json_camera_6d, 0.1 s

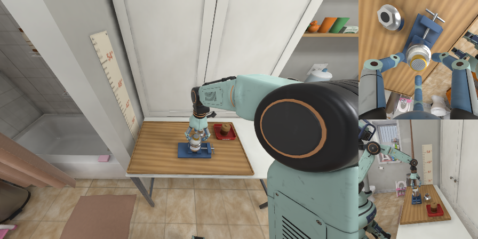R 92 86 648, 0 72 69, -6 69 -72, 65, tips 0 -42 147, 35 20 146, -35 20 147. Base. Camera 1533, 0 -73 -69
{"arm": {"position": [0.092, 0.086, 0.648], "rotation": [0.998, 0.040, -0.046, -0.060, 0.692, -0.720], "gripper": 0.065, "thumb": [0.000, -0.042, 0.147], "index": [0.035, 0.020, 0.146], "middle": [-0.035, 0.020, 0.147]}, "base": [0.000, 0.000, 0.000]}

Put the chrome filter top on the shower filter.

{"arm": {"position": [0.094, 0.072, 0.641], "rotation": [0.998, 0.046, -0.052, -0.069, 0.691, -0.719], "gripper": 0.094, "thumb": [0.000, -0.056, 0.146], "index": [0.048, 0.028, 0.146], "middle": [-0.048, 0.028, 0.146]}, "base": [0.000, 0.000, 0.000]}
